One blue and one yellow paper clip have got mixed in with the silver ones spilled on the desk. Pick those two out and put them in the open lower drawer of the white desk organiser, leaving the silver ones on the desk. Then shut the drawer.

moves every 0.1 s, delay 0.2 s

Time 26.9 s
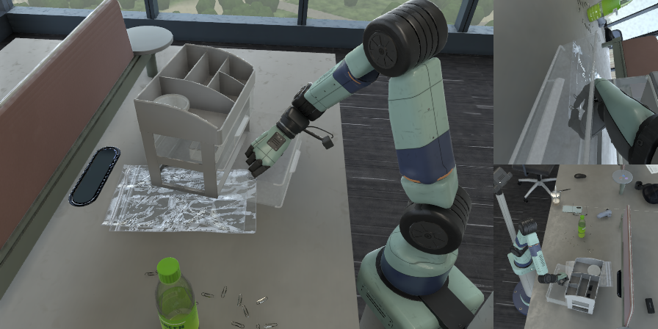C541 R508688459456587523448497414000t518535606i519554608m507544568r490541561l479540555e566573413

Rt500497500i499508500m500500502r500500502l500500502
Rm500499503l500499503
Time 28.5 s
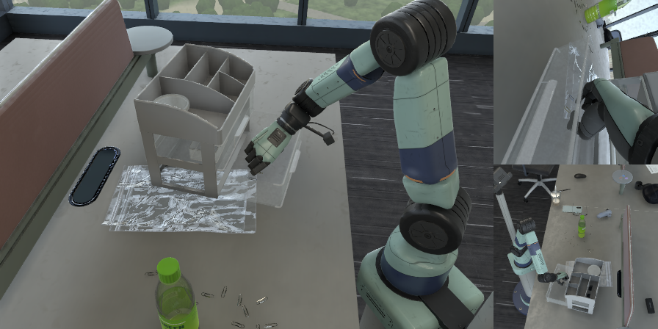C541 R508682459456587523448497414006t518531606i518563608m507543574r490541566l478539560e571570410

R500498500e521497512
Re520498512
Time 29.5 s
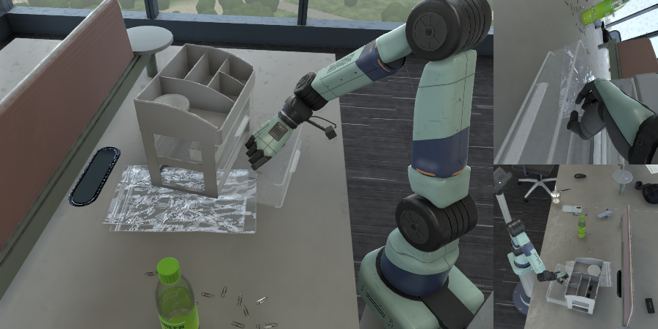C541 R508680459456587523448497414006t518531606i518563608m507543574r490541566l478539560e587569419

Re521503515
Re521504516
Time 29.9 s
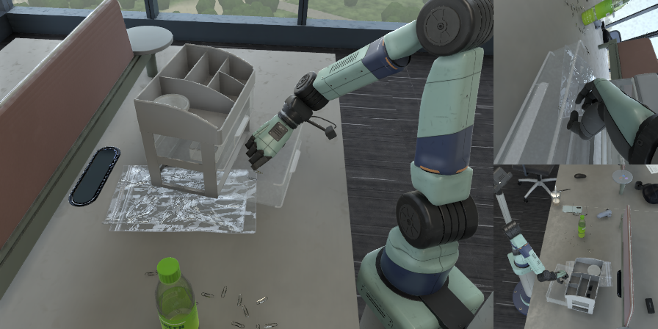C541 R508680459456587523448497414006t518531606i518563608m507543574r490541566l478539560e593570423

Re524507519
Re525508520
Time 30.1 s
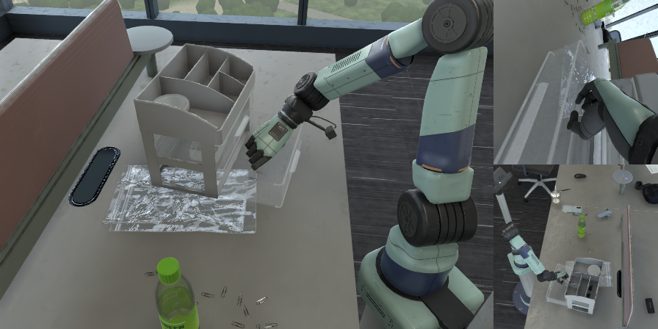C541 R508680458457587523448497414006t518531606i518563608m507543574r490541566l478539560e596571426

Re526510521
Re527512522
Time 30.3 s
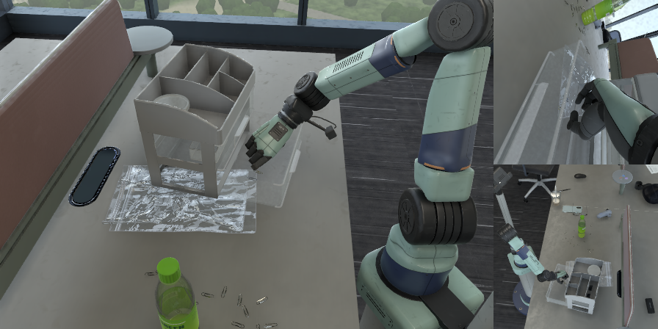C541 R508680459456587523448497414006t518531606i518563608m507543574r490541566l478539560e600572429

Re528514523
Re528515524
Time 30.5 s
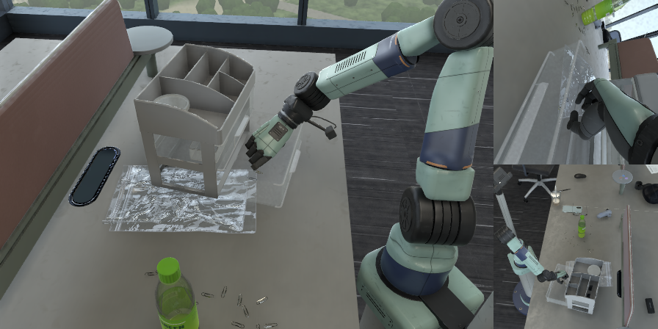C541 R508680459457587523448497414006t518531606i518563608m507543574r490541566l478539560e604574433

Re528517525
Re528519525
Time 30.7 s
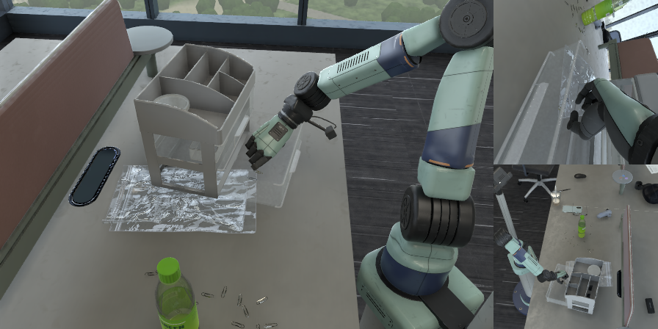C541 R508680459456587523448497414006t518531606i518563608m507543574r490541566l478539560e608576436

Re527521525
Re526522525
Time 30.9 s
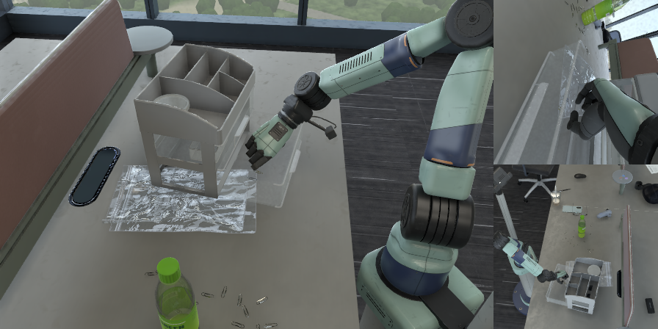C541 R508680458457587523448497414006t518531606i518563608m507543574r490541566l478539560e613579440

Re525523524
Re524524524
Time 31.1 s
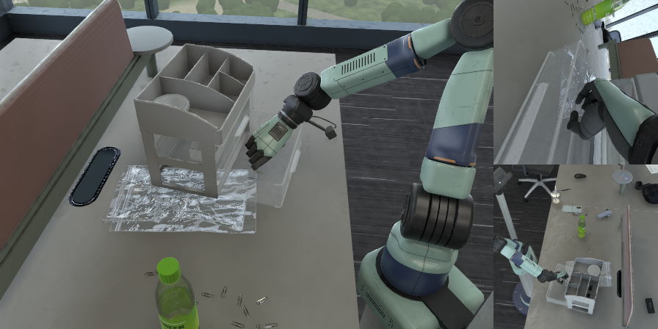C541 R508680458456587523448497414006t518531606i518563608m507543574r490541566l478539560e617582444

Re523526524
R500497500t499494501i499506500e521524521
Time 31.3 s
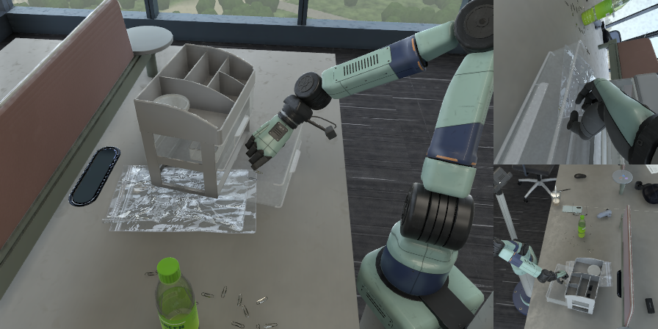C541 R508680459456587523448497414006t518531606i518563608m507543574r490541566l478539560e621586448

R502483500t498484504i497517503e519512506
R504467499t496484505i497517505
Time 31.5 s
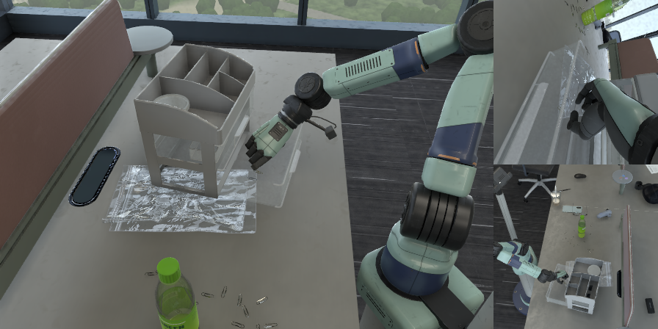C541 R508680459456587523448497414007t518531606i518563608m507543574r490541566l478539560e624590451

R511458499502500502500t498490504
R518458499503499505500t499494502
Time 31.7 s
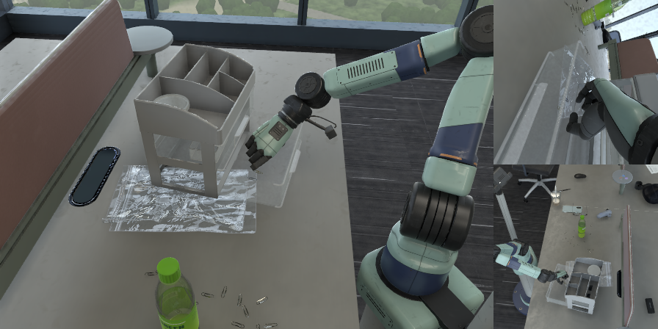C541 R509678459456587523448497414023t516521609i516574610m507543574r490541566l478539560e627591451

R530466501506498509500
R540474503509497514500
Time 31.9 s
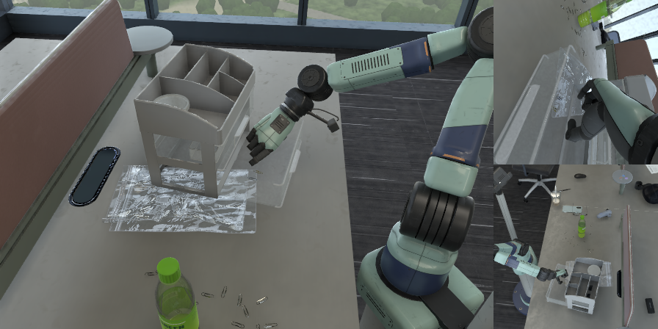C541 R510671458456586524448497414032t515515611i515581613m507543574r490541566l478539560e631589447

R551484505511496518500
R559491506513495521500
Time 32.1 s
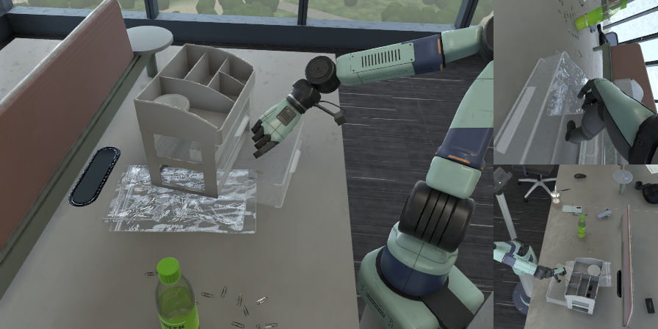C541 R514665459451583526449498414035t515512612i515581613m507543574r490541566l478539560e639590443

R562496507514494523500
R561499507514494523500e583574466
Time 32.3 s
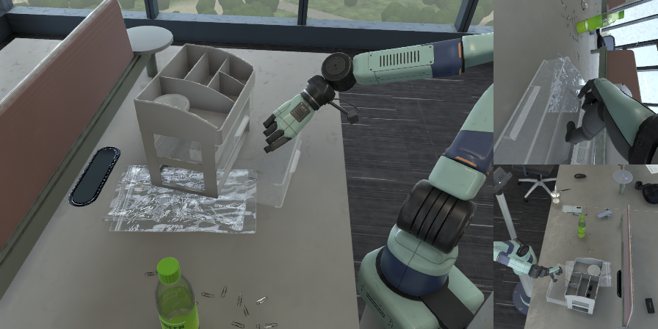C541 R522662460443576530451498413035t515512612i515581613m507543574r490541566l478539560e652597439

R553505507512495521500
R542512506510496517500
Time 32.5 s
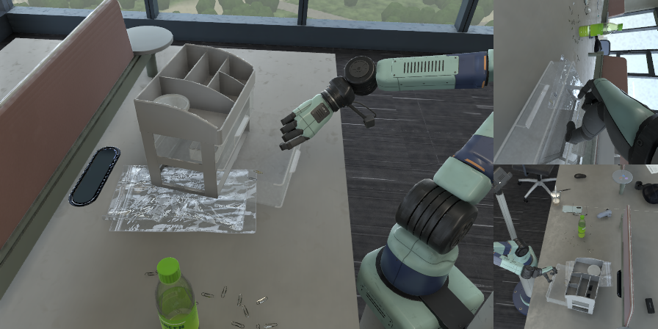C541 R531661461433566533455499411035t515512612i515581613m507543574r490541566l478539560e666609434

R525521505507497512500
R510527504
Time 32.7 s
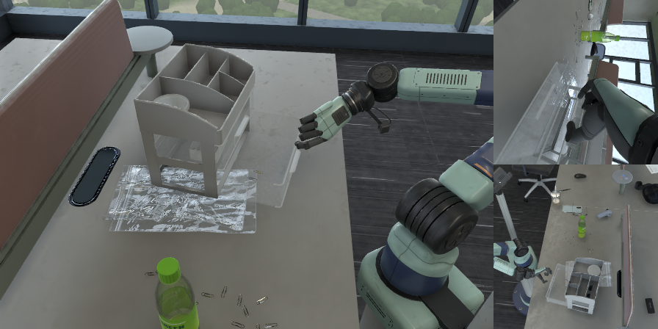C541 R540662462425555535457499410035t515512612i515581613m507543574r490541566l478539560e676620430

R498527504
R492523504500500501500
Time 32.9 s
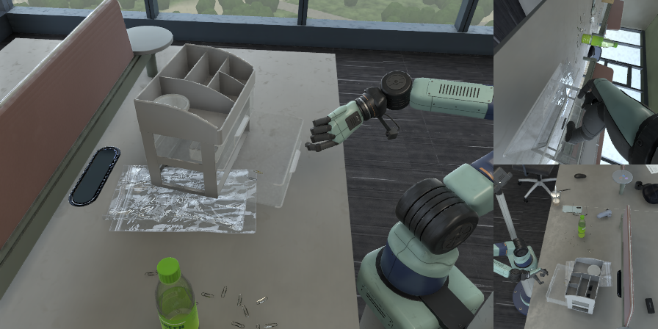C541 R544664463420548536459500409035t515512612i515581613m507543574r490541566l478539560e680627429

R490515504
R491509503
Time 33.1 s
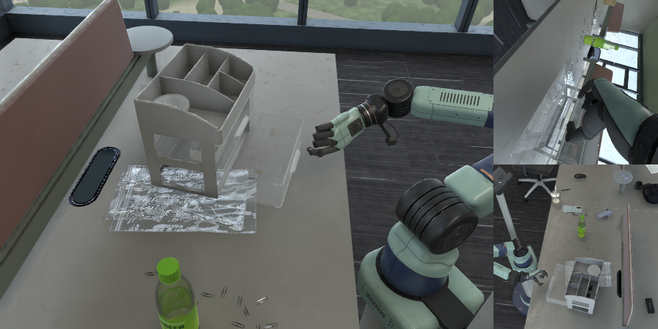C541 R543669464419547536459500409035t515512612i515581613m507543574r490541566l478539560e680630431

hold
hold
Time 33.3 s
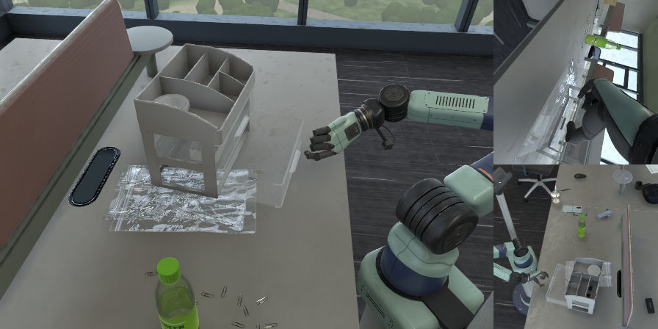C541 R542671464419547536459500409035t515512612i515581613m507543574r490541566l478539560e679631434

hold
hold
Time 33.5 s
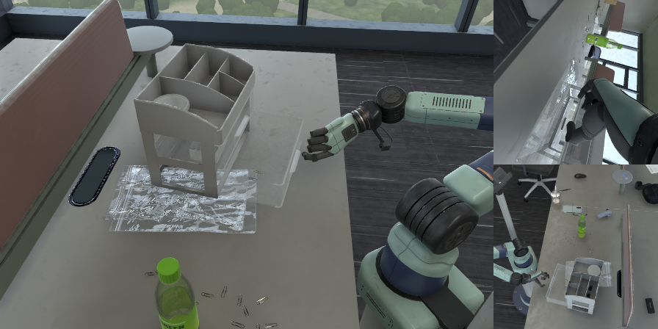C541 R541672465419547536459500409035t515512612i515581613m507543574r490541566l478539560e678631434

R498501501
R495503502501500501500
R490505503501500502500
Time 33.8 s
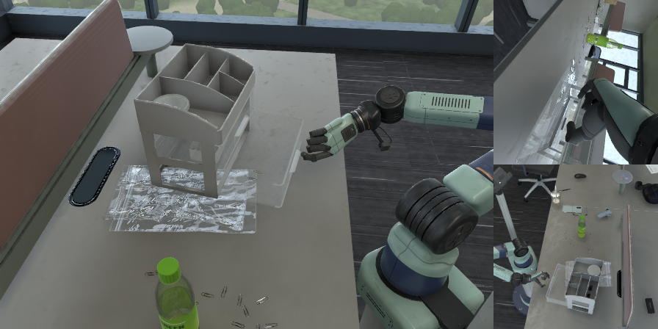C541 R541672465419547536459500409035t515512612i515581613m507543574r490541566l478539560e678630435

R486506505502500503500
R484506506
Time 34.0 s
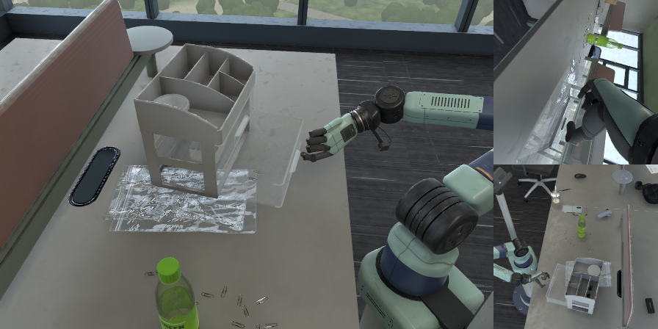C541 R540672465419546536459500409035t515512612i515581613m507543574r490541566l478539560e678631436

R482504506
R482503505
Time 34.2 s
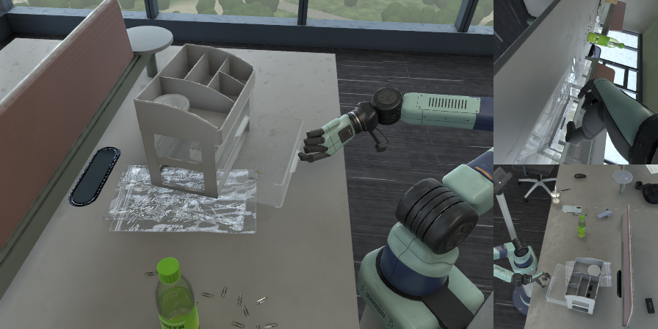C541 R537673466419545537459500409035t515512612i515581613m507543574r490541566l478539560e677633439

R482502505
R483501505
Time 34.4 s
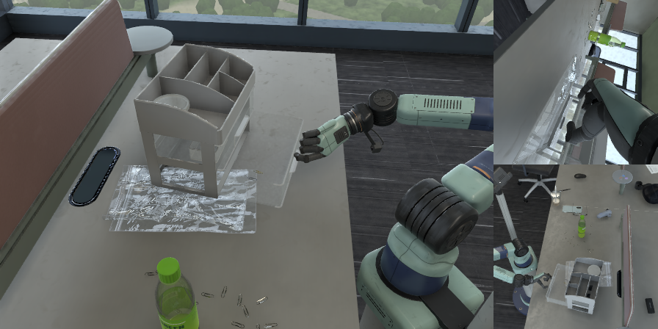C541 R535674467418544537459500409035t515512612i515581613m507543574r490541566l478539560e675633442

R483501505
R483500505
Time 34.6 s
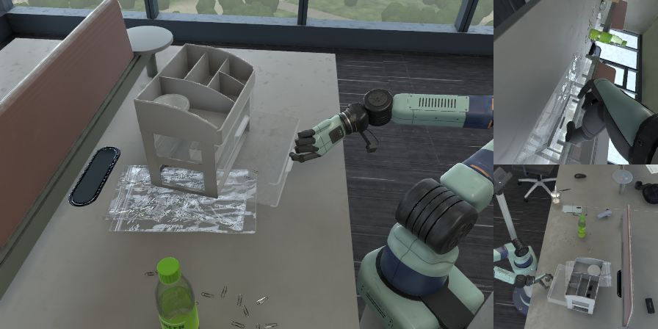C541 R532674467418544537459500409035t515512612i515581613m507543574r490541566l478539560e673633445

R483501505
R484501505
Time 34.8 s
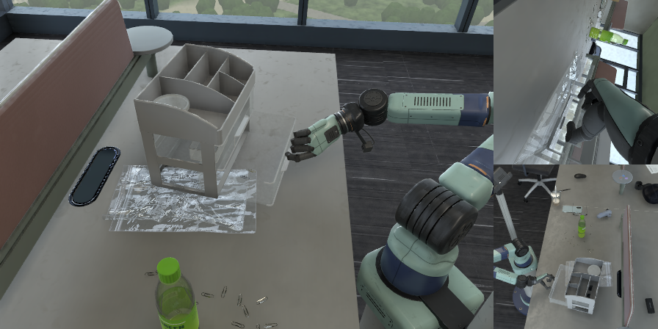C541 R529674468418544537459500409035t515512612i515581613m507543574r490541566l478539560e670632448

R483501505
R483501505e486497515
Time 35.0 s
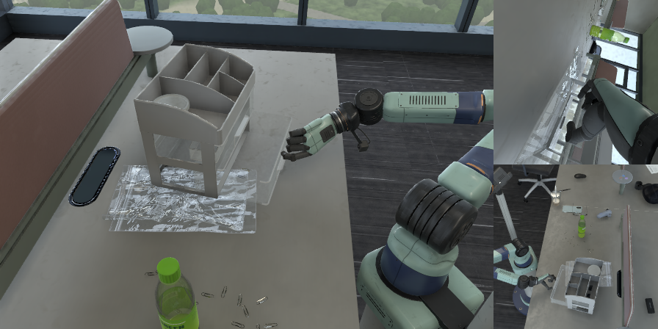C541 R527674469418544537459500409035t515512612i515581613m507543574r490541566l478539560e668632451

R483501505e485496515
R483501505e485497514
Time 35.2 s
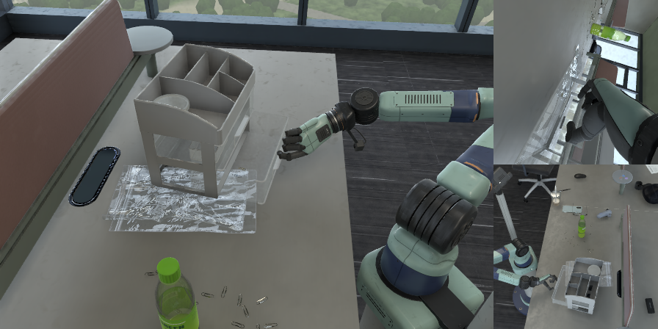C541 R524675470418544537459500409035t515512612i515581613m507543574r490541566l478539560e666632453

R483501505e485498514
R483500505e485498514
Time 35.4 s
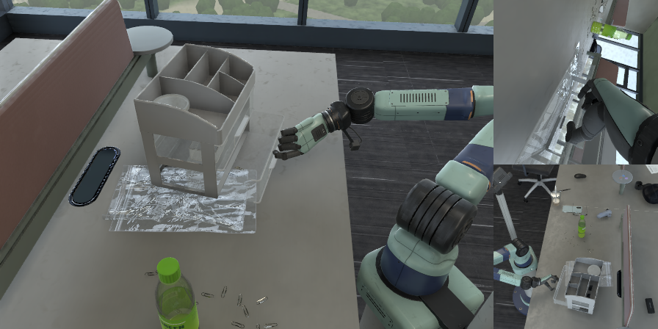C541 R521675470418544537459500409035t515512612i515581613m507543574r490541566l478539560e664631455

R483500505e485499514
R483501505e485499513
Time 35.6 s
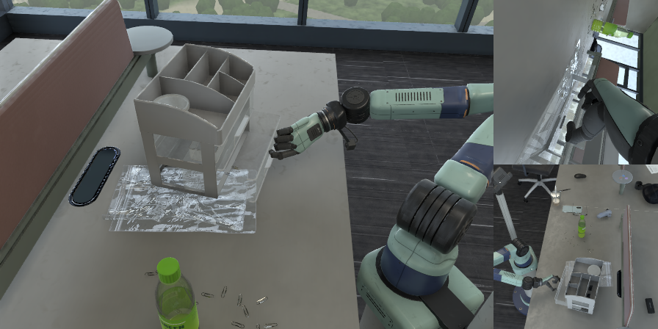C541 R519675471418544537459500409035t515512612i515581613m507543574r490541566l478539560e661631458

R483501505e485499513
R484501505e485499513
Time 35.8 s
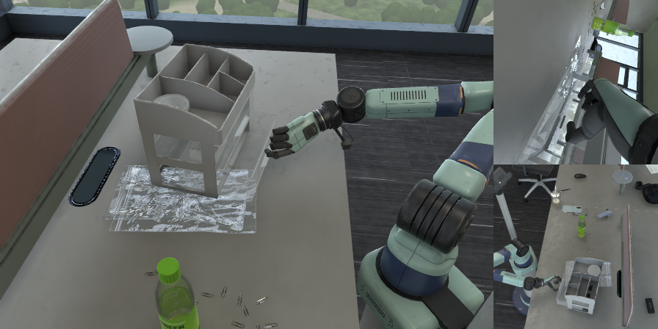C541 R516675472418544537459500409035t515512612i515581613m507543574r490541566l478539560e659631460

R483501505e485499512
R483501505e485499512
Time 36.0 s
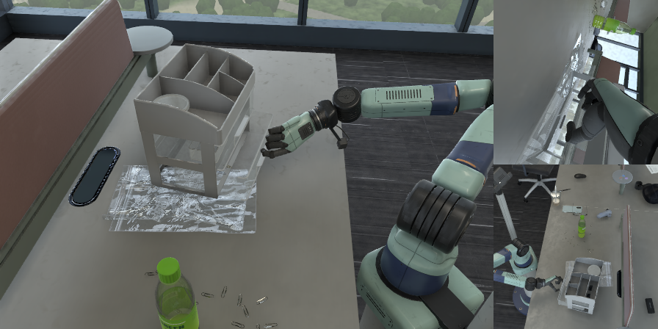C541 R513675473418544537459500409035t515512612i515581613m507543574r490541566l478539560e656630462

R483501505e484499512
R483501505e484499511
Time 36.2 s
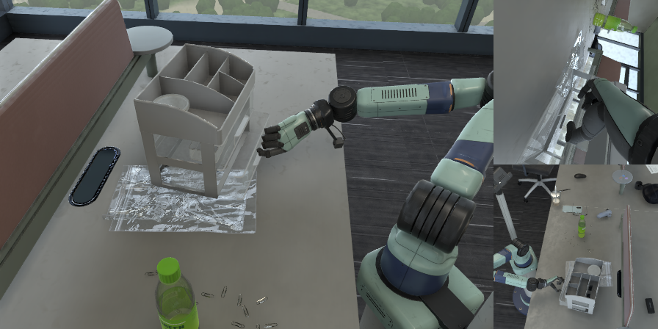C541 R511675474418544537459500409035t515512612i515581613m507543574r490541566l478539560e654630464

R483501505e484499511
R484501505e485500511
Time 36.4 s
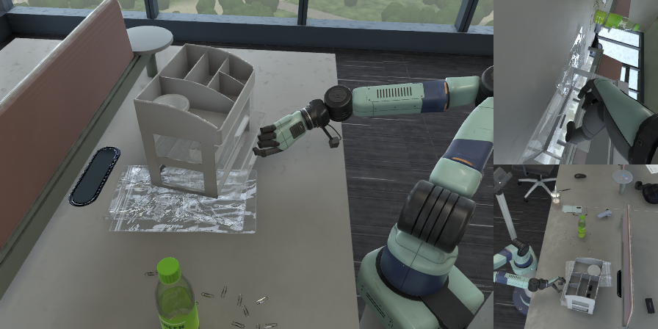C541 R508675474418544537459500409035t515512612i515581613m507543574r490541566l478539560e652630466

R484501505e485500510
R485501505i500501500e486500509
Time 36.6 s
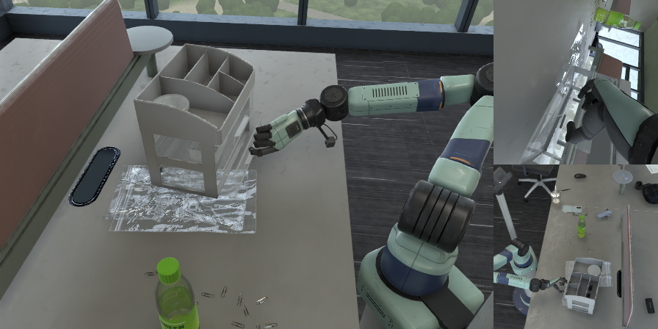C541 R505676475418544537459500409035t515512612i515581613m507543574r490541566l478539560e649630467

R486500505e487500508
R489500504e490500506
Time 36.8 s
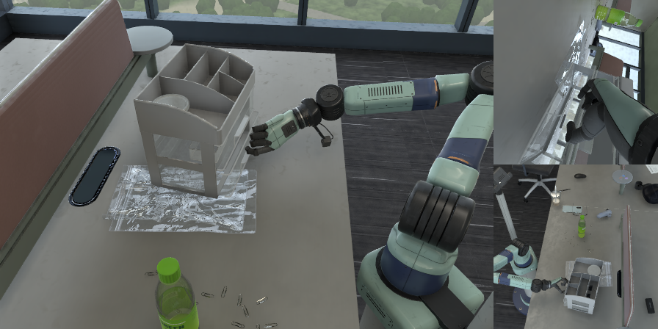C541 R503676476418544537459500409035t515512612i515581613m507543574r490541566l478539560e647630469

R492500502e493500504
Re496500502
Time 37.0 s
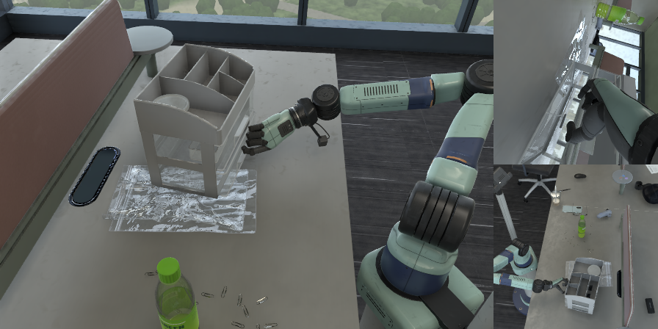C541 R501676477418544537459500409035t515512612i515582613m507543574r490541566l478539560e645630470

hold
hold
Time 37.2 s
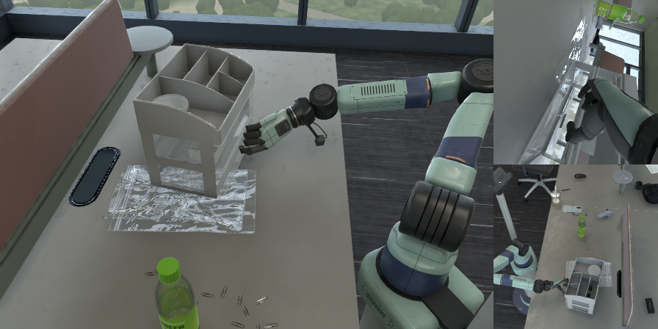C541 R500676477418544537459500409035t515512612i515582613m507543574r490541566l478539560e644630471

hold
R502498499
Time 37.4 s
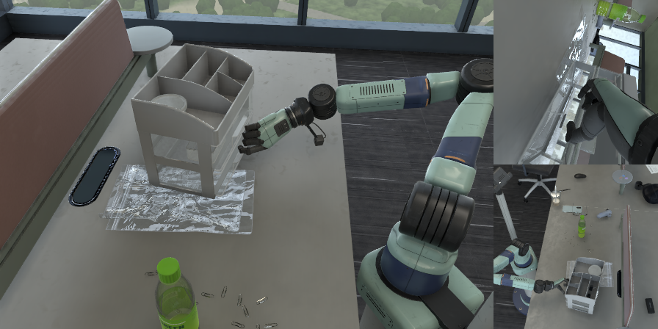C541 R499676477418544537459500409035t515512612i515582613m507543574r490541566l478539560e644630471

R506496498t500498504i500505507
R513492496t501494511i501507513
R519489494t500492512i501505511
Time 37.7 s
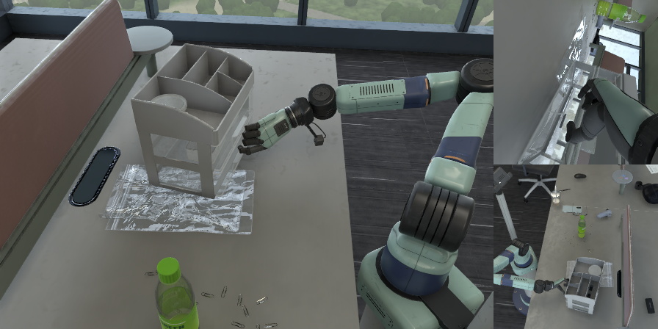C541 R500676477418544537459500409036t515512612i515582613m507543574r490541566l478539560e644630470

R527484492t499495507i501503505
R531482490t500498502i500501501
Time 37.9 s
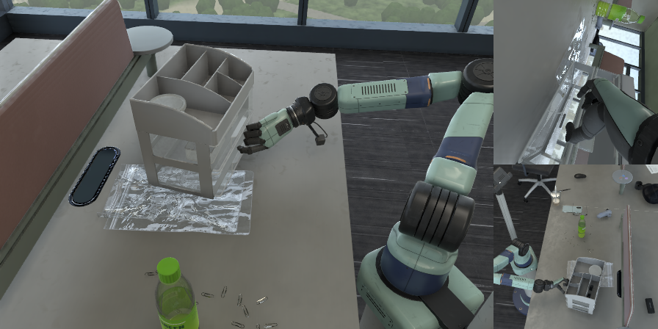C541 R502674476418544537459500409044t515507620i515589623m507543574r490541566l478539560e647629468

R532481491t502499501
R529483491
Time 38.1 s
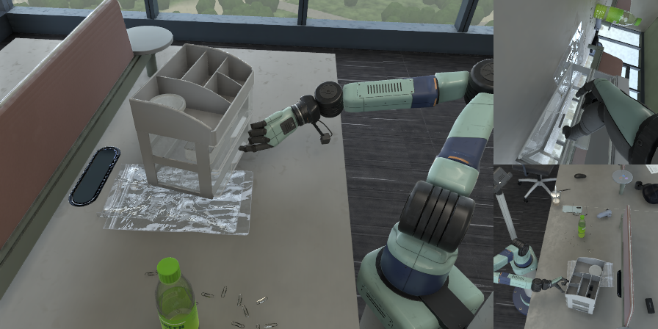C541 R506672475418544537459500409047t515504624i516590626m507543574r490541566l478539560e651628465

R522487494t500499500e520494479
R516491495e514495485
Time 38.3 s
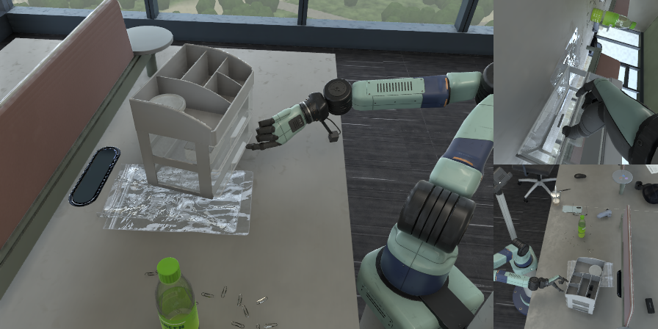C541 R511669474418544537459500409048t516504625i515591626m507543574r490541566l478539560e656627460

R509495498e508497491
Rt499500500e504499496
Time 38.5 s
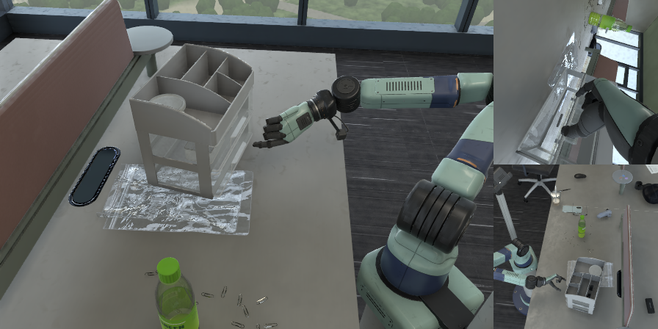C541 R514667473418544537459501409049t516503625i515591626m507543574r490541566l478539560e659626458

hold
hold
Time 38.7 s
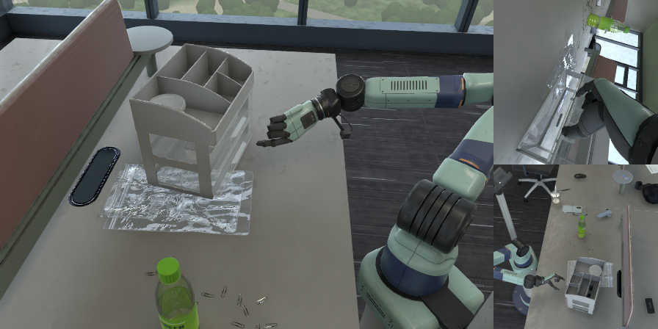C541 R516666472418544537459500409049t516503625i515591626m507543574r490541566l478539560e660625457

R500500500
hold
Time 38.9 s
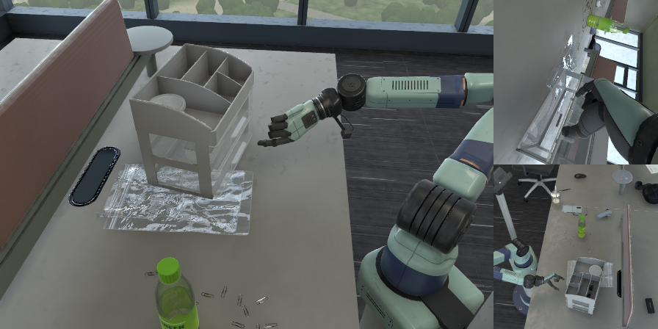C541 R516666472418544537459500409049t515503625i515591626m507543574r490541566l478539560e660625457

hold
hold
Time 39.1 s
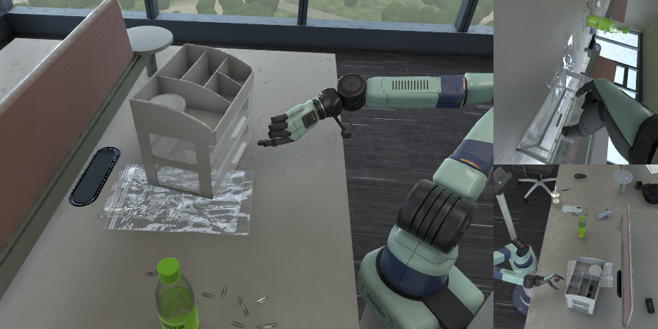C541 R516666472418544537459500409049t515503625i515591626m507543574r490541566l478539560e660625457

hold
hold
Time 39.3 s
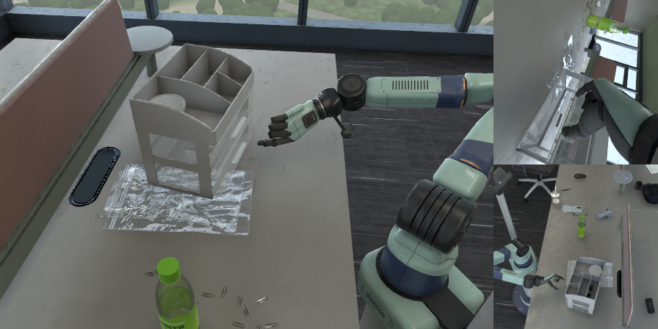C541 R516666472418544537459500409049t515503625i515591626m507543574r490541566l478539560e660625457

hold
hold
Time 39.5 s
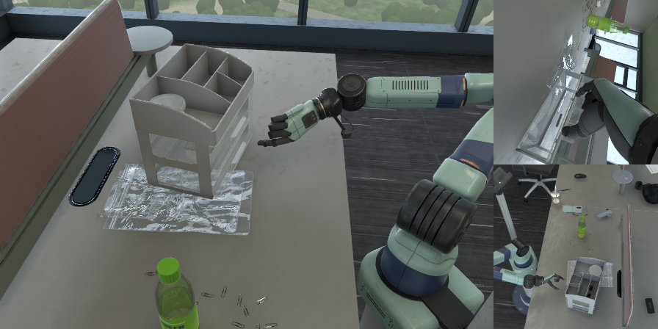C541 R516666472418544537459500409049t515503625i515591626m507543574r490541566l478539560e660625457

done
